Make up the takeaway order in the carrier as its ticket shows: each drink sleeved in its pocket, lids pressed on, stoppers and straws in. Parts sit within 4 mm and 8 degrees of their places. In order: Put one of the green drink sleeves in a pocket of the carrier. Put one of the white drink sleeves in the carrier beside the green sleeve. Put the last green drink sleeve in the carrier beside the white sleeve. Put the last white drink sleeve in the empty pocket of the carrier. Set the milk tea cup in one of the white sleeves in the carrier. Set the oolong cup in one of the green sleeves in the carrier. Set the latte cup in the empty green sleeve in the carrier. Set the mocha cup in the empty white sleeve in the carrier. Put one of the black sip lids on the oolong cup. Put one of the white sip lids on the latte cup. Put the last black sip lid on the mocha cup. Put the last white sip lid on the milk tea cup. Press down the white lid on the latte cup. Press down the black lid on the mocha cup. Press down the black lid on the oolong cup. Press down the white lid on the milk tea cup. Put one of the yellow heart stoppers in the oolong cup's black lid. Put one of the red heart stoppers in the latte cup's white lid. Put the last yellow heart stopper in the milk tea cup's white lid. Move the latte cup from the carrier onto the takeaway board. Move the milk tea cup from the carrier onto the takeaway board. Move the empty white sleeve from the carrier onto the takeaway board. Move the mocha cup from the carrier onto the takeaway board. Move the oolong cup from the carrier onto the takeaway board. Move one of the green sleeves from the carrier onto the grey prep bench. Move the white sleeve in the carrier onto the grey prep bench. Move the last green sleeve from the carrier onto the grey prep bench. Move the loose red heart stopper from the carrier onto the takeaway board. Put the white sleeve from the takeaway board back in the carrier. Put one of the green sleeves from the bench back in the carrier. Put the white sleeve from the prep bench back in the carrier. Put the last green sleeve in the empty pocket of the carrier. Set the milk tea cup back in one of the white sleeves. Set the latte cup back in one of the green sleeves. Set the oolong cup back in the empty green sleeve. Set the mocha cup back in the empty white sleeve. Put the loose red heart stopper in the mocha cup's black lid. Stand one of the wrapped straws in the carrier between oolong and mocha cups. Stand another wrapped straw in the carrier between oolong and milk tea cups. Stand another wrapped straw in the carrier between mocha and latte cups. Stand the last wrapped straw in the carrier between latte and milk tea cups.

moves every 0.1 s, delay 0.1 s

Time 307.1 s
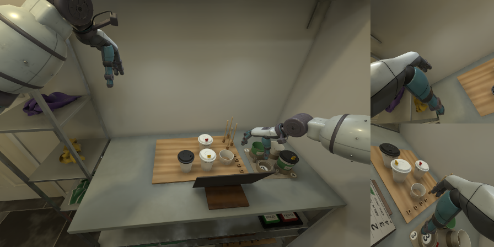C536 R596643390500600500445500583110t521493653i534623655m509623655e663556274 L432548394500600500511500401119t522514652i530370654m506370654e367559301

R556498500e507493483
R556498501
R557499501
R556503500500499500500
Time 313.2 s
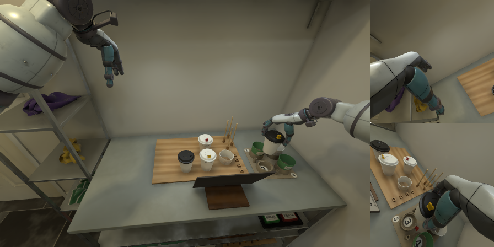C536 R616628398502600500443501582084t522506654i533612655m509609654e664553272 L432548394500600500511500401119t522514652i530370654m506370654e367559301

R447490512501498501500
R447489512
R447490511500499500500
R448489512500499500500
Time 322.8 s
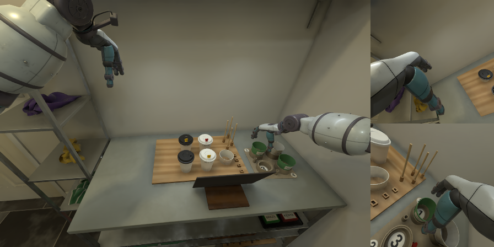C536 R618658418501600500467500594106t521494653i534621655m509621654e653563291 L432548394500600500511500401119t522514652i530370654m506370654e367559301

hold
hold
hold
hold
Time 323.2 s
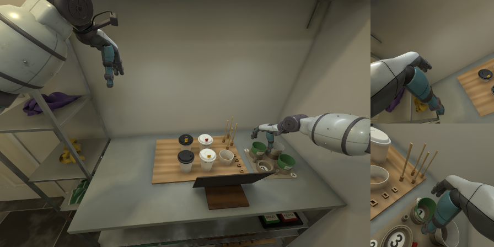C536 R618658418501600500467500594106t521494653i534621655m509621654e653563291 L432548394500600500511500401119t522514652i530370654m506370654e367559301

R499513500t501504500i500498500m500497500
R498525499t501508500i500495500m500493500
R498525499t500510500i500492500m500490500
R500515501t500511500i500490499m500489500
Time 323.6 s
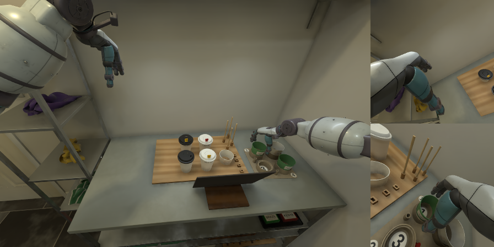C536 R618665418501600500467500594096t522500653i534617655m509616654e652565292 L432548394500600500511500401119t522514652i530370654m506370654e367559301

R501507500t500505500i500491500m500495500
Rt500505500i500497500m500495500
R499500500500500500500t500500501m501500500
R500500500t500504500i500498500m500498500
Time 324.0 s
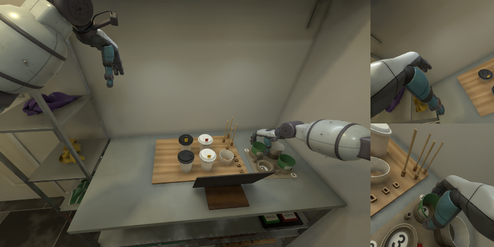C536 R618668418501600500467500594079t522508653i534608655m509608655e651567293 L432548394500600500511500401119t522514652i530370654m506370654e367559301

Rt500501500i500499500
Rt500499500i500501500
Rt500502500i500499500m500497500
R500498500t500507500i500497500m500496500
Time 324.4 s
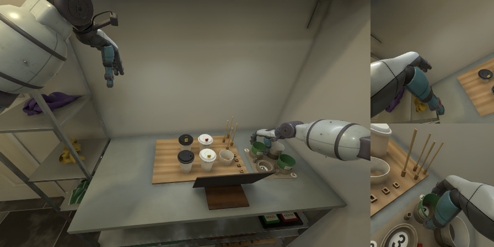C536 R618668418501600500467500594079t521508653i534608655m509607655e651567293 L432548394500600500511500401119t522514652i530370654m506370654e367559301

R500492500t500510500i500495500m500495499e501493500
R500485499i500495500m500494499
R500483492t500507500
R501488481t500504500i500498500m500496500
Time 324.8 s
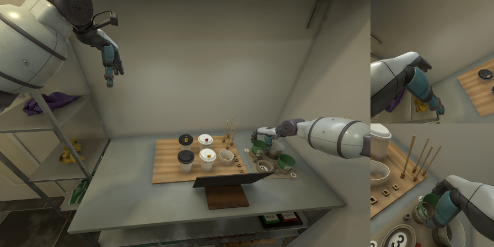C536 R618663418501600501467500594074t521511653i534605655m509605654e652565292 L432548394500600500511500401119t522514652i530370654m506370654e367559301

R502493468t500503500i500499500m500498500
R503498456t500502500
R504502448t500501500i500501500m500499500
R503502447
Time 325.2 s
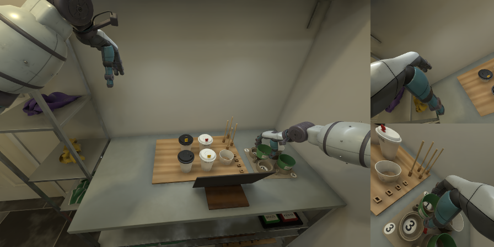C536 R619661402502600501467500595074t522511654i534605655m509604654e659561281 L432548394500600500511500401119t522514652i530370654m506370654e367559301

R503502447t500500499
R503502447
R503502447499500501500
R503503447t500500501
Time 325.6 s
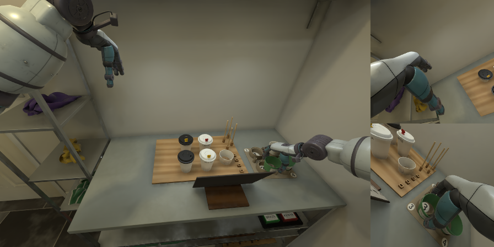C536 R620662382502600501467500595075t522510653i534606655m509605654e667557263 L432548394500600500511500401119t522514652i530370654m506370654e367559301

R503505450
R503509455m501500500
R502516467t500502500i500499500m500499500
R501521481t500504500m500498500
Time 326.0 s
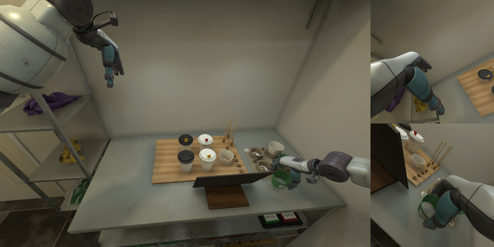C536 R622665359502600501467500594076t521509654i534606655m509604654e672551247 L432548394500600500511500401119t522514652i530370654m506370654e367559301

R500520492t500507500i500497500m500497500
R500516499t500505500
R500510500t500503500i500499500
Rt500502500m500498500
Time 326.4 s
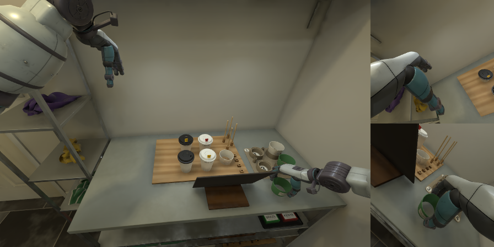C536 R622673355501600500467500594073t522511654i534605655m509604655e672552246 L432548394500600500511500401119t522514652i530370654m506370654e367559301

hold
R500499500t500501500m500499500
hold
hold
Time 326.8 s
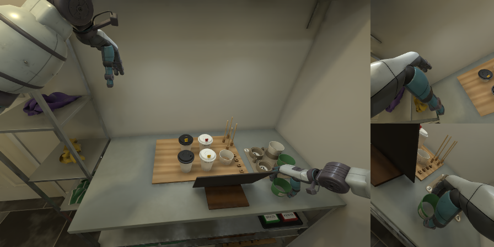C536 R622673355501600500467500594073t522511654i534605655m509604655e672552247 L432548394500600500511500401119t522514652i530370654m506370654e367559301

Rt500501500i500501500
hold
hold
R500502501
R501504502
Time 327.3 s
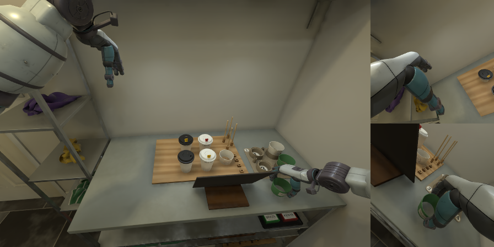C536 R622673355501600500467500594074t522510654i534605655m509604655e671552247 L432548394500600500511500401119t522514652i530370654m506370654e367559301

R501506502
R501506502
R500505502501500500500
R500505501
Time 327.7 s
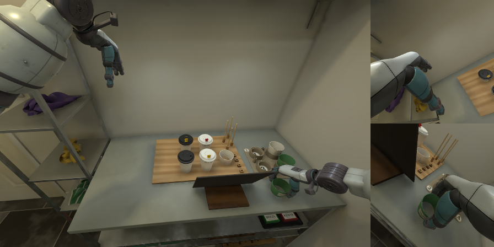C536 R622675356501600500467500594074t522510654i534605655m509604655e671553248 L432548394500600500511500401119t522514652i530370654m506370654e367559301

hold
hold
hold
R500501500t500501500m500499500
Rt500501500m500499500
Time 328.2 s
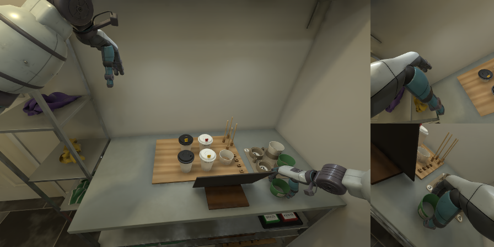C536 R622676356501600501467499594074t522510654i534605655m509604655e671554249 L432548394500600500511500401119t522514652i530370654m506370654e367559301

Rt500499500i500501500m500501500
hold
Rt500498500i500502500m500502500
Rt500498500i500502500m500502500
Rt500495500i500505500m500505500
R500498500t500492500i500508500m500510500
R500489500t500489500i500511500m500512500
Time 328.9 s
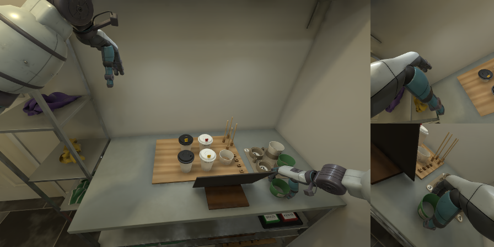C536 R622677356501600501467499594080t521507654i534608655m509607655e671554249 L432548394500600500511500401119t522514652i530370654m506370654e367559301

R500478501m500510500
R502469504500502500500
R503466509500504500500
R508471521500510500500i500501500
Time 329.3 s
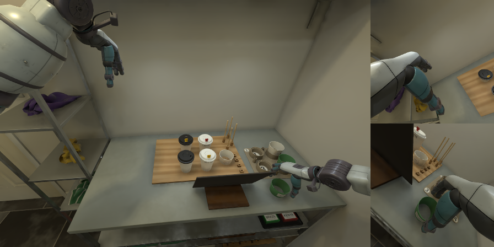C536 R623668357501600501468499595103t521497654i534619655m510620655e672551245 L432548394500600500511500401119t522514652i530370654m506370654e367559301

R512479533499515500500
R514487539499518500500
R515491542500519500500
R516495542501520500500e493508530
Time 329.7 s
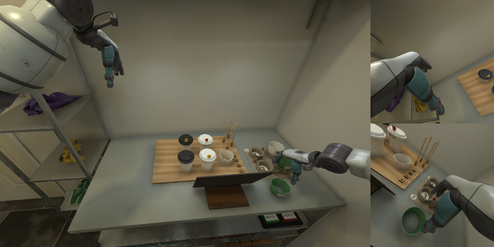C536 R627658369501600500488500599104t521496654i534620655m509620655e671552249 L432548394500600500511500401119t522514652i530370654m506370654e367559301

R516496541501520499500
R517494545501521499500
R516496543500520499500
R516498542500519498500
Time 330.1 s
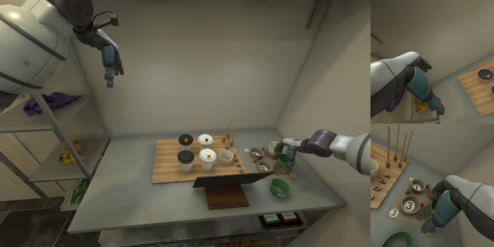C536 R634656387500600500518500598104t521496654i534620655m509620655e668555262 L432548394499600500511500401119t522514652i530370654m506370654e367559301

R515498542501519498500
R515497542501520499500e483507538
R515498540501520499500e481506539
R514501537501517499500
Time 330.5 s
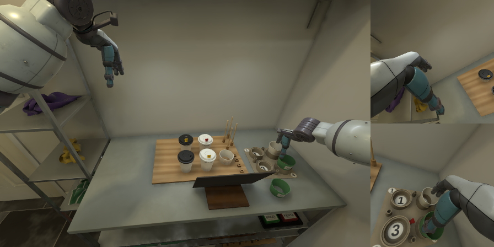C536 R641654405500600500546500589104t521496654i534620655m509620655e661559277 L432548394499600500511500401119t522514652i530370654m506370654e367559301

R511504531501514499500
R508509521500510498500
R505512511500505498500
R502509504501502499500
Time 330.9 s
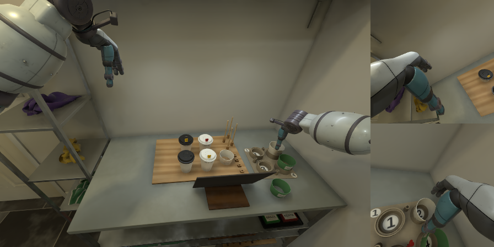C536 R646655418500600500564500577104t521496654i534620655m509620655e654562290 L432548393500600500511500401119t522514652i530370654m506370654e367559301

hold
hold
hold
hold
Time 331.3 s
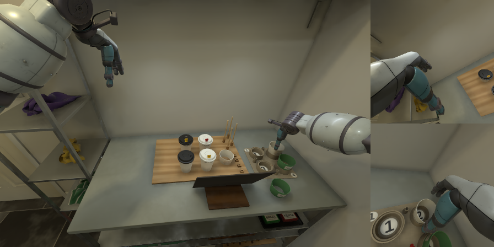C536 R646657419501600500565499576104t521496654i534620655m509620655e652563292 L432548393500600500511500401119t522514652i530370654m506370654e367559301

hold
hold
hold
R499514498t500502500i500498500m500497500
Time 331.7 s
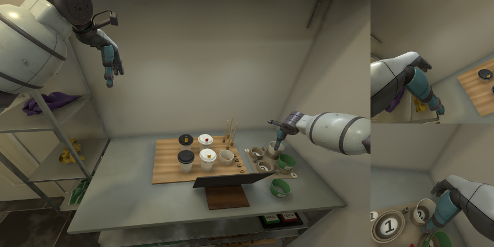C536 R646658419501600500565499576104t521496654i534620655m509620655e652563292 L432548393500600500511500401119t522514652i530370654m506370654e367559301

R498526497499500501500t500506500i500494500m500494500
R498526498t500509500i500491500m500491500
R500515501t500510500i500490500m500490500
R500507500t499500500i500501500m500499500
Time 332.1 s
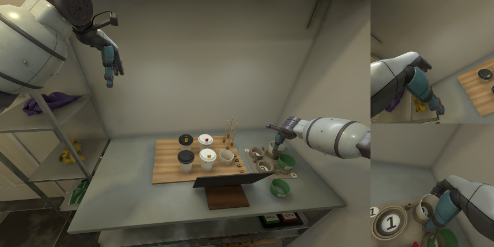C536 R645666418500600499565500576092t522502654i534614655m509615655e651566293 L432548393500600500511500401119t522514652i530370654m506370654e367559301

Rt500504500i500499500m500498500
Rt500500499i500498500m500498500
Rt500502500i500497500m500495500
Rt500503500i500496500
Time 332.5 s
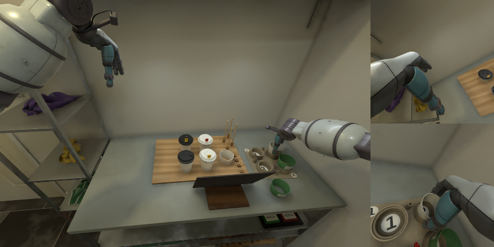C536 R646667418500600500565500576083t522507654i534610655m509610655e651567294 L432548393500600500511500401119t522514652i530370654m506370654e367559301

Rt500502500i500501500m500499500
Rt500506500i500499500m500499499
R500499500t500501500i500499500
R500492500t500501500i500499500m500498500
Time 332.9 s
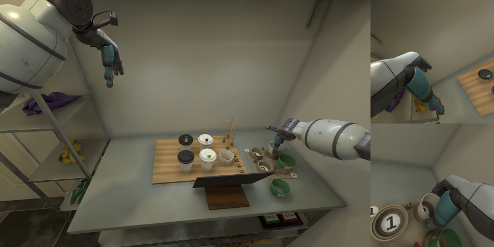C536 R645668418500600500565500576078t522509653i534609655m509607655e651567293 L432548393500600500511500401119t522514652i530370654m506370654e367559301

R500483499t500504500i500498500m500496500e503490497
R501472496500499500500t500508500i500497500m500495500
R504465490500498500500t500508500
R508468478500496500500t500508500i500496500m500495500
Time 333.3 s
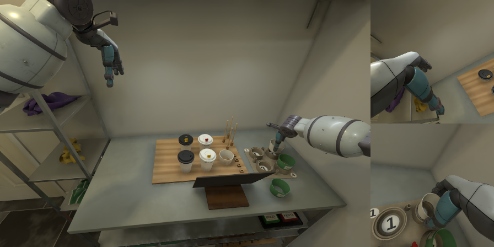C536 R645661418501600500565500576075t522511653i534607655m509606654e652564292 L432548394500600500511500401119t522514652i530370654m506370654e367559301

R512472468500495500500t500505500i500497500
R516480459500493500500t500503500i500499500m500496500
R518488454499491501500t500502500m500498500
R519497451499491501500t500501500
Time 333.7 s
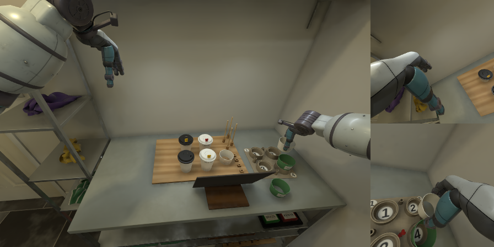C536 R650649406502600501559499581073t522512654i534606655m509605655e662558277 L432548394500600500511500401119t522514652i530370654m506370654e367559301

R518502451500491501500i500501500
R518506450500491501500t500501500
R518508451499492501500t499500500m500499500
R518513452499492501500
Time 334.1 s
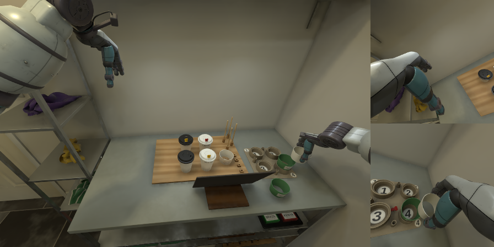C536 R658649384501600501547499588074t522511653i534606655m509605655e670553255 L432549394500600500511500401119t522514652i530370654m506370654e367559301

R517518454500492501500
R516526458500493501500t501500500e505494470
R513532465500494500500
R509536477500495500500
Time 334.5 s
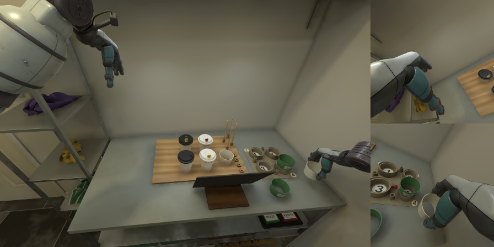C536 R666656364501600501536499593075t521510653i534606655m509605655e673548239 L432548394500600500511500401119t522514652i530370654m506370654e367559301

R505534488t500501500
R502528495
R500519499
R500509500
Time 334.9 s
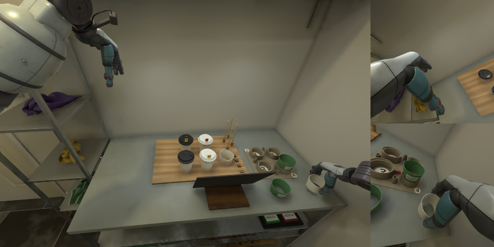C536 R668670357501600501532499595075t522510653i534606655m509605655e673549239 L432548393500600500511500401119t522514652i530370654m506370654e367559301

hold
hold
hold
hold
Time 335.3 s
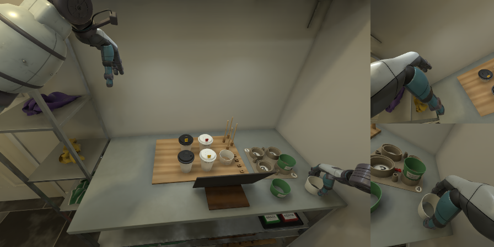C536 R668672357501600501532499595075t522510653i534606655m509605655e673549240 L432548393500600500511500401119t522514652i530370654m506370654e367559301

hold
hold
R500504500500499502500
R501508501500499503500
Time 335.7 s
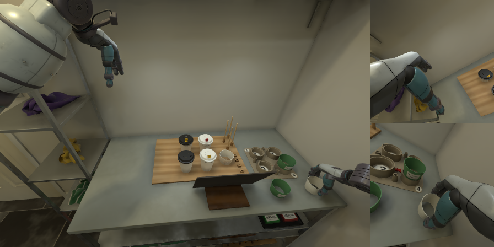C536 R668672357501600501532499595075t522510653i534606655m509605655e673549240 L432548393500600500511500401119t522514652i530370654m506370654e367559301

R501509501
R501507501
R500504500
Rt499500500
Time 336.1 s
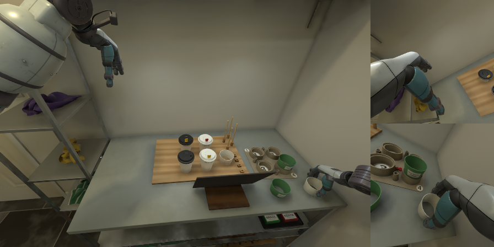C536 R668676357498600500531500595075t522510653i534606655m509605655e672550242 L432548393500600500511500401119t522514652i530370654m506370654e367559301

hold
hold
Rt500501500
R500501500m500499500
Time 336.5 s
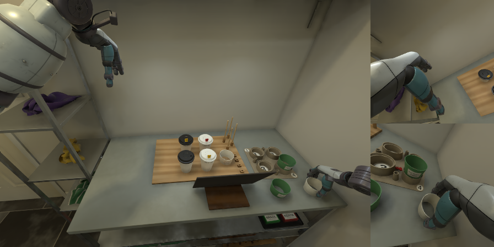C536 R668676357498600501532500595076t521510653i534606655m509605655e672551242 L432548393500600500511500401119t522514652i530370654m506370654e367559301

Rt501500500m500501500
Rt500499500i500501500
Rt500498500i500502500m500502500
Rt500498500i500502500
Rt500496500i500504500m500503500
R500499500t500493500i500507500m500508500
